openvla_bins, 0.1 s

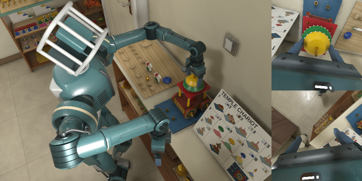R 92 230 972, 9 65 76, 11 -76 64, 110. L 311 -60 1323, 9 65 75, -44 -65 62, 83. Base. Camera 1238, -9 -65 -76

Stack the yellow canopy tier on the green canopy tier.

128 128 128 128 128 128 255 128 128 128 128 128 128 167 128 128 128
